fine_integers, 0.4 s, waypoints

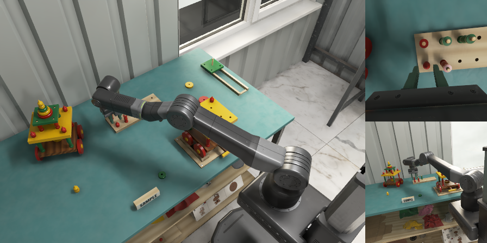R 804 291 69, 10 -1 -99, -6 -100 0, 32. Base. Camera -104 663 1131, 49 -43 -76, -66 -75 0
80383,29063,6927,31281,-974,1588,3219,0,0,0

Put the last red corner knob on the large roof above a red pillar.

80435,28986,3310,31295,-971,1637,3219,13,-1,1
